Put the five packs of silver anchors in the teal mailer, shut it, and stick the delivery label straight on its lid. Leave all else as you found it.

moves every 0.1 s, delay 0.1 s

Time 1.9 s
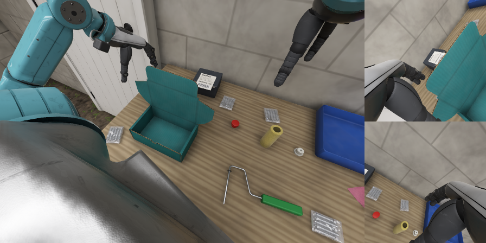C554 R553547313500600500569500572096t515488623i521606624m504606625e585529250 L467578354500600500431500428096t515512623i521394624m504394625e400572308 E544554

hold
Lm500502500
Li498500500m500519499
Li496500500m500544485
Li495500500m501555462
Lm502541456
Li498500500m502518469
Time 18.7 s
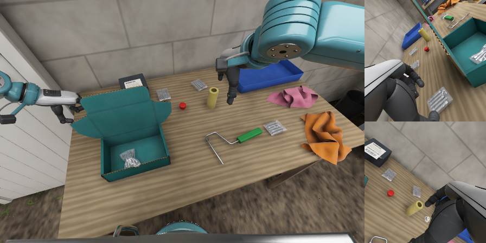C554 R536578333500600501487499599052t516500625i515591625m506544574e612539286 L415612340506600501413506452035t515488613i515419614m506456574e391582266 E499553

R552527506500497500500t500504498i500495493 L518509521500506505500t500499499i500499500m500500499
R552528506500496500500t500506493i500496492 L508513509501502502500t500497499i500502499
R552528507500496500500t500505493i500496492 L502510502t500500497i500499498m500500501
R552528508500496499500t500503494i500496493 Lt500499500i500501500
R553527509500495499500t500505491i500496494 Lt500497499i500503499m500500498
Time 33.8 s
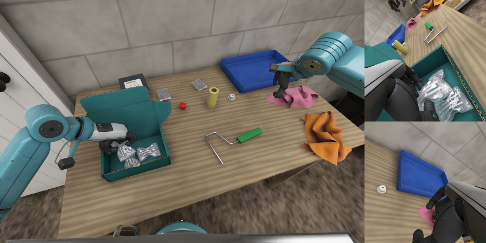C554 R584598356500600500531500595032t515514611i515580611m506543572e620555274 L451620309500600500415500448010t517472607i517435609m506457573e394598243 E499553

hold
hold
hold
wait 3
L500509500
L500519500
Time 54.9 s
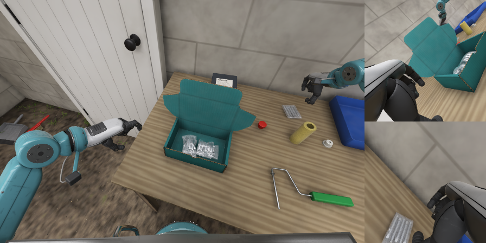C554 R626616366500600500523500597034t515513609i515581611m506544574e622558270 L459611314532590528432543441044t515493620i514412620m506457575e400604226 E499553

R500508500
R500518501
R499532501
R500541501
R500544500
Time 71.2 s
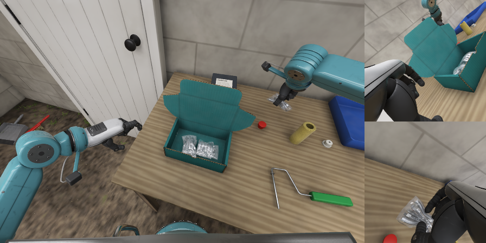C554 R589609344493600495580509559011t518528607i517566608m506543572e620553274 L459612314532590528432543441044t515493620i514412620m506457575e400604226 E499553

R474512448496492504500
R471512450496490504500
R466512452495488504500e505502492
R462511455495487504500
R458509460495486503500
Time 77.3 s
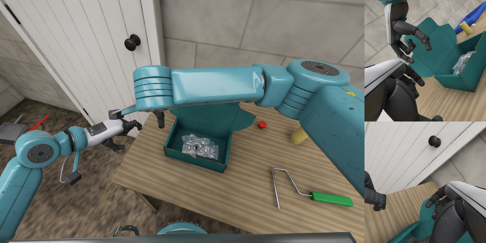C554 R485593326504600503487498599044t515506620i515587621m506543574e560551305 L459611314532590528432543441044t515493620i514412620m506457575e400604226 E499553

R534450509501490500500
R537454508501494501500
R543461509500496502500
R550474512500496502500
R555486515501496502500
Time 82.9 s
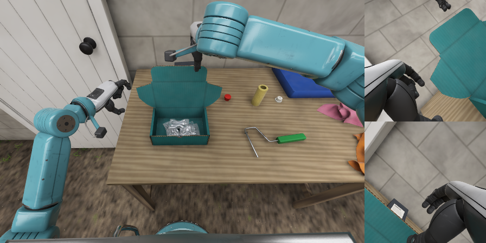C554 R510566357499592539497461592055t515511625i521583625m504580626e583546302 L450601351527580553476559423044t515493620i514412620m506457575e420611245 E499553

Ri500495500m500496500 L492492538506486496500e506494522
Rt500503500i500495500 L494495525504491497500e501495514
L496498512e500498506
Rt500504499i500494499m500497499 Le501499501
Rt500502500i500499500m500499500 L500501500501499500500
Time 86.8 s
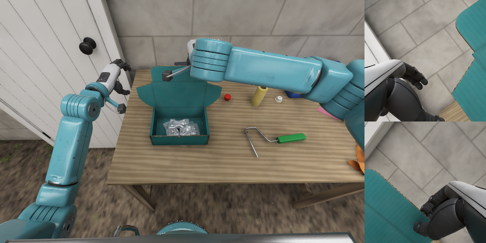C554 R509578358500591541498459591005t516535624i521554626m504557625e582552301 L449597368520573565497567426070t515496624i521411625m504411625e424609254 E499553

Ri500497499m500495500
Rt500502500i500496499m500500499
Rt500509497i500492498m500499499
Rt501516494i499487495m500497498
Rt502520491i498484493m500495497
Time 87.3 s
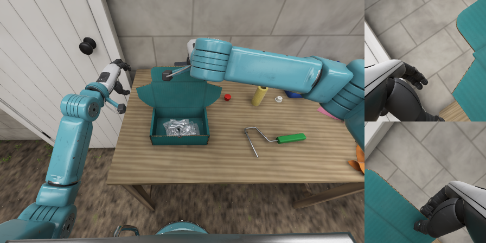C554 R509577358500591540498460591001t515536625i521553626m504554625e582552302 L449597368520573565497567426070t515496624i521411625m504411625e424609254 E499553

Rt502520492i498486494
R500501499503500500500t502520492i498486494m501496498
R500501496508500500500
R501503492515500500500
R501504488521501501500e505511496
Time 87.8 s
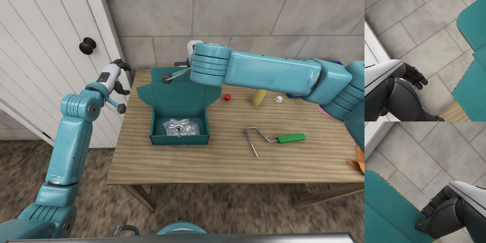C554 R509578357500588547498453588000t514538624i517551625m505552624e583554301 L449597368520573565497567426070t515496624i521411625m504411625e424609254 E499553

R501505486524500501500
R501506486526500500500
R501508485526500500500
R500511484527500500500e495520496
R500513485526500500500i503484493
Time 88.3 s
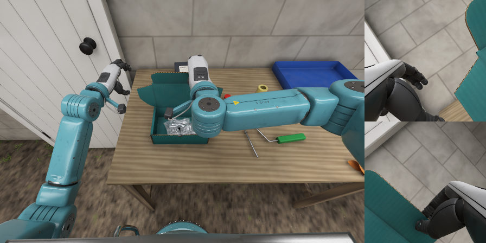C554 R509579351499564577499423564000t514537624i517551625m505552624e583561299 L449597368520573565497567426070t515496624i521411625m504411625e424609255 E499553

R500514486525500500500e492527492
R500517486521500500500e495533487
R500521486515500500500e496534484
R500525488508500500500t502510497i502491497m500497499e498531484
R500528492t500499500i500499500m500499500e499527484
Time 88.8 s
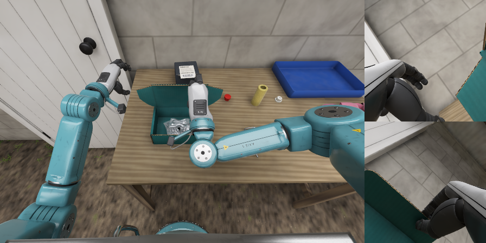C554 R509584344499530596500404530000t514539624i517551625m505553624e581574294 L449597368520573565497567426070t515496624i521411625m504411625e424609255 E499553

R499529498497500500500t500497500i500501500m500501500e500521486
R499529503492500499500t500497500i499501499m500502500
R500526506490500499500t500501500i500498499m500499499
R500523507490500500500t500501500i500498499m500498499
R500513504491500500500t500498499i500504498m500501498
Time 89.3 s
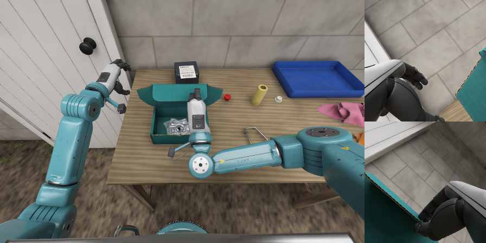C554 R509597342499534594500406534010t514532625i516556626m504559626e580584288 L449597368520573565497567426070t515496624i521411625m504411625e424609255 E499553

R501498499t501492499i501516499m500507498
R507481495494498500500t501496500i502508500m500503499
R518470495491496500500t501493500i501508500m500506500e531476504
R533472497488494499500t501495500i502503500m500505500e548468498
R546483497488492499500t500490500i502510500m500512500e560466486
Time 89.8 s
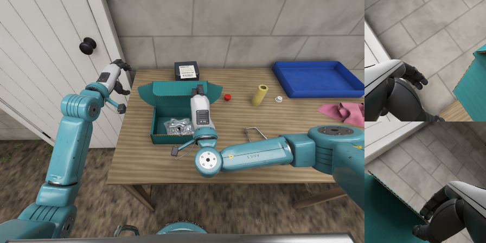C554 R514591341495548588498412548024t515527624i518566625m504566625e593576288 L449597368520573565497567426070t515496624i521411625m504411625e424609254 E499553

R551492500490493499500t500495500i503505500m500505500e561468476
R549498508492495500500t500492500i503508500m500507500e551471472
R541503525492497502500i501504500m500503500e537473477
R533508543490497504500t500490500i500509500m500508500e522476487
R526511552489496505500t500495500i500504500m500504500e509482497
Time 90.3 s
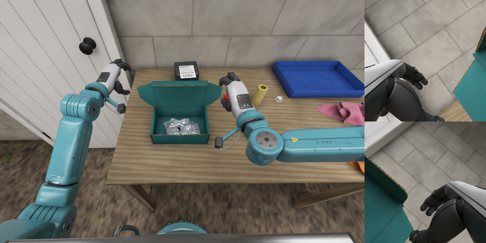C554 R536590345488561578492421561044t515517624i521576625m504576625e614563278 L449596368520573565497567426070t515496624i521411625m504411625e424609255 E499553

R522513551490497505500t500492500i500508500m500508500e503488502
R517512542492498504500t500491500i500509500m500509500e498493505
R510509531493499503500t500493500
R504506518495499502500
R501503508
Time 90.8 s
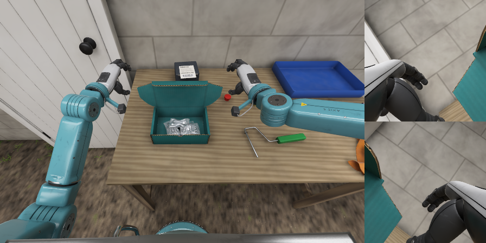C554 R546596368479573565495433574068t515505624i521588625m504588625e615557279 L449597368520573565497567426070t515496624i521411625m504411625e424609254 E499553

hold
hold
R491500502 L507500502e500499503
R483501503500501500500 L514500504e500498506
R481501502 L518500505500501500500
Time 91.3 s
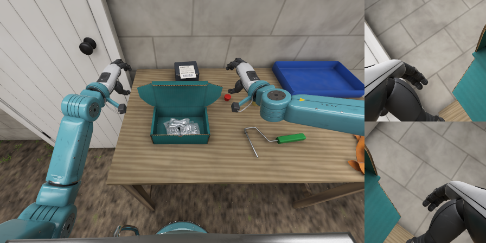C554 R544597370478573565495433574069t515504624i521589625m504589625e613558282 L451597368520573565497567426070t515496624i521411625m504411625e424608256 E499553

R484500498 L518500504e506499506
R489500493 L516500499e504500502
R493500488 L510500494e500501498
R496500484 L506500490e499503493
R495500482499499501500t502500500 L504500488
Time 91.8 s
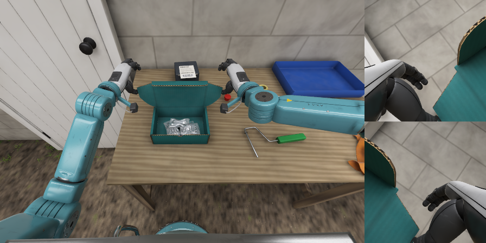C554 R538597366479573565496433574069t513504624i521589625m504589625e611559282 L458597368520573565497567426070t515496624i521411625m504411625e426608256 E499553

R492501483498497502500 L505500486
R491501485497495504500 L506500484499502499500
R493501491497496503500t506500501 L508501485497504497500t504500501
Rt508500501 L509501487497504496500t507500501
Rt509500501 L507501492498503497500t509499501
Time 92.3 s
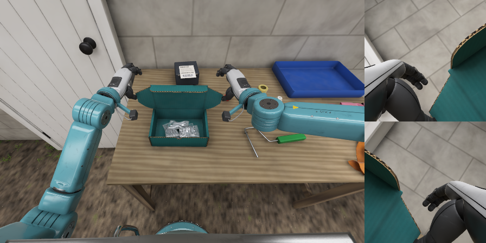C554 R536597360474575561494436576070t510504624i521589625m504589625e614559280 L461597360524574563495565424071t509497624i521411625m504411625e424610251 E499553

Rt510500501 Lt510498501
Rt510501501 L503500500499500499500t510498501
Rt509501500 Lt509498501
Rt508501500
hold
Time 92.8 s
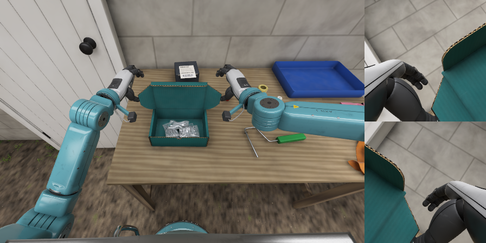C554 R535597360474575561494436576069t515504625i521589625m504589625e614559281 L462597359526575561494564423070t515496625i521411625m504411625e423610251 E499553

hold
Rt506501500
Rt505501500
R498500500500500501500 Lt503499499
hold
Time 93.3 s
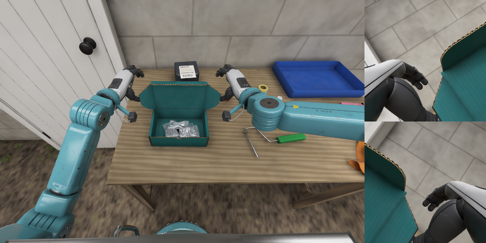C554 R535597360473575561494436576069t517504624i521589625m504589625e614559280 L462597359526575561495564423069t517496625i521411625m504411625e423610251 E499553

Rt504501500 Lt502499499
Rt503501500 Lt501500500
Rt503500500
Rt502500500 Lt501500500
Lt501500500
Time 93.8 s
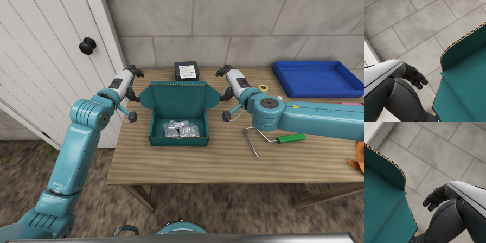C554 R535597360473575561494436576069t517504624i521589625m504589625e614559280 L462597359526575561495564423069t517495624i521411625m504411625e424610251 E499553

R498500499499500501500 L500500500500500499500t500500501
R496501497496497504500t501500500 L502501498497503497500
R493501494493494507500 L503501497494507494500
R491501493491493509500e505492498 L505501496491509491500
R491501492490492510500 L506502495490510490500t502499500
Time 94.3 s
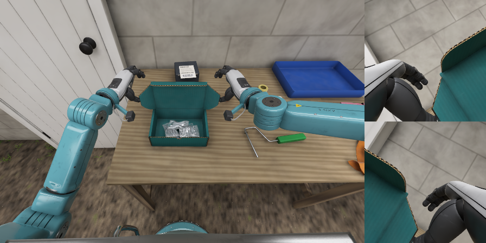C554 R534598358467576556493439579069t515504624i521589625m504589625e615558280 L463597358532576556493561421070t515496625i521411625m504411625e420608252 E499553

R492501495489492511500t502501501 L506502497489510490500
R493502498488493512500 L506502499488508489500
R493501501488494512500 L506501500488507489500
R493502501488494512500t502503500i500498500m500498500 L507501500488507488500t502498500i500502500m500502500
R492503499488494512500t501502500i500496501 L508502499487506488500i500503500
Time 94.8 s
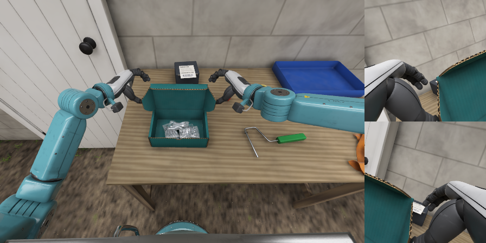C554 R528598355444576532492457590069t514505625i521589625m504589625e616555279 L467598356556577531490544411069t513495625i521411625m504411625e413603259 E499553

R491505496488495511500t502507500i500493500m500497500 L508504497487505489500t502492500i500507500m500503500
R490506493489496510500t502514500i500489500m500494500 L509507494488504489500t503485500i500511500m500506500
R489508491491496509500t503513499i500491499 L510508491490504490500i500510500m500506500
R489509490495496506500t503516498i500488499m500491500 L512509489495504494500t503483498i500512499m500509499
R489509489501497503500t503511498i500490499m500491499 L512509488500503497500t503488498i500509499m500509499
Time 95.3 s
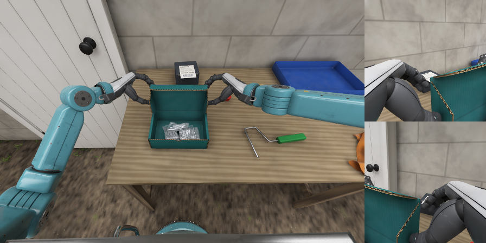C554 R523601352428569512490473596045t513519624i521577625m504582625e615556280 L473601352572569511488527405046t513481624i521423625m504418625e413602260 E499553

R491510485505498501500t503512498i500489499m500490499 L509509485504502499500t503487497i500511498m500510499
R493510481507499501500t502507499i500492499m500492499 L506510482507501499500t502493499i500507499m500508500
R496510478509500501500t501508499i500492499m500494500 L504510479509500499500t502493499i500507499
R498511477510500501500t501504499i500495499m500498500 L502512477510500498500t501496500i500504500m500502500
R499513478510500502500t501500500i500499500m500502500 L500514478511500498500t500500499i500499500m500498500
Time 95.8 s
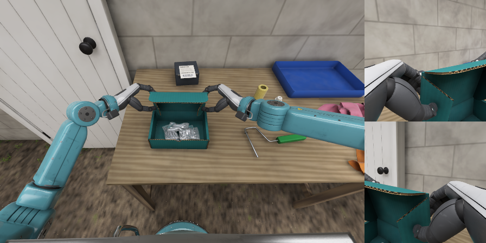C554 R520605344427566516488464592024t515529623i521567624m504570624e616567274 L476605345574566515486536408024t515470622i521432624m504430624e413606251 E499553

R500515481510500502500t501499500m500502500e499534470 L499515480511500499500t500501500i500500499m500498500
R500515483510500501500t501499500i500501500m500503500e496531471 L499515483509500499500t500502500i500500499m500498500
R501513487508500501500t501498500i500501500e495527474 L499513487507501499500i500501500
R501509493t501499500m500500501 L499508493504501499500i500501500
R500504498502500500500m500499500 L500504497
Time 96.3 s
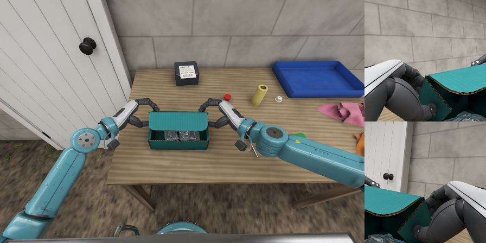C554 R520611335425560527489448585028t514528622i522570625m504572624e615583260 L476611336575560525487552415028t513471622i521429624m504427624e411608238 E499553

Ri499498499 L501501500500500500500t502500500
Rt502500500m500498499 Li499502500
Ri499498499 Lt503500500i499503500
R500501500 L500501500
Rt502501500i500498500 Lt503499500m500501499
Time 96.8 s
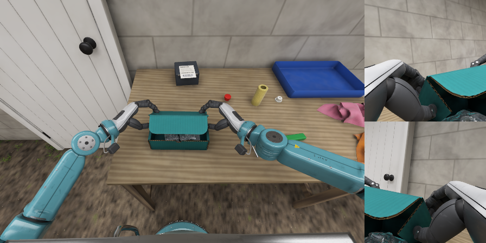C554 R520612335425560528489447584029t514527622i521570624m504572624e615584258 L476612335576560526487553416029t514472622i521430625m504427624e410608237 E499553

Rm500498500 Li500503499
R502500500t502499500i501500500m500501500 Lm500501499
R510500499t502498500 Lt503499500
R519498499499501499500t502498500i500501500m500502499 Lt503498500i500503499
R527493498497502497500t502491501i500508501m500507500 Lm500502500
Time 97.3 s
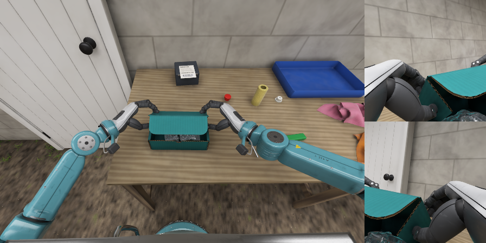C554 R523612334425560528489447584031t515525623i522571624m504573624e617583256 L476612335576560526487553416029t515472623i521430624m504427624e410608237 E499553

R526486498496504495500t501493501i500506501m500503501 Li500504499
R518480498494507492500t499489501i500510500m500508501 Lt502498499
R509477497492509489500t499491501i500508500m500507501 Lm500501500
R504476496489509486500t499496501i500502500m500502501
R497474494487510483500t499494500i500505500m500505500
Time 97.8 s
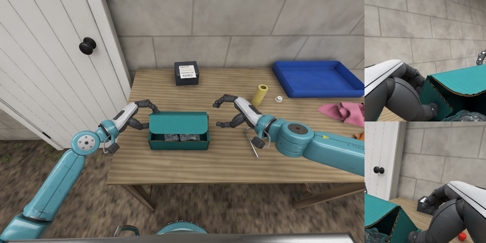C554 R532604333437572529492457590054t516513624i521582625m504582625e625563262 L476612335576560526487553416028t516472622i521430624m504428624e410608237 E499553

R489472493486511481500t500497500i500502500m500502500 Lt501498500
R476473492485511479500t500493500i500506500m500506500 Lt500498500
R467477493485510479500t500498500i500502500m500502500 Li499505500
R462484495485507480500t500496500i500504500m500504500
R461492498485504483500t500498500i500502500m500502500 Lm500501501
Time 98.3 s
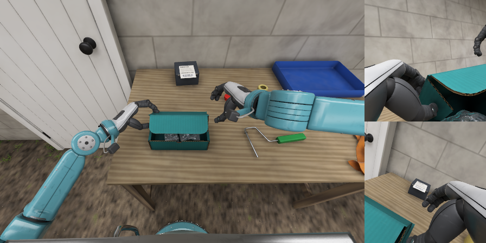C554 R526593330468593518499480598064t515507624i521586625m504587625e614554282 L476612335576560526487553416028t516472622i521430624m504428624e410608237 E499553

R463500499484502487500
R466506500484501489500 Lt500498500
R467510501484500491500e452493521 Li500505499
R469511502485500492500 Lm500501499
R474509502487500493500t500501500 Li500505498
